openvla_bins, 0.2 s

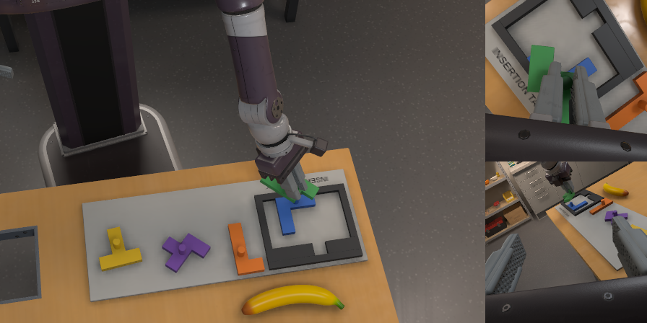R -437 -114 1357, 97 25 9, -21 92 -32, 94. L 103 52 1476, 32 67 67, -57 70 -43, 14. Camera 1414, 6 -49 -87

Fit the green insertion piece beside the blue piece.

128 128 128 128 128 128 255 139 128 130 128 118 102 1
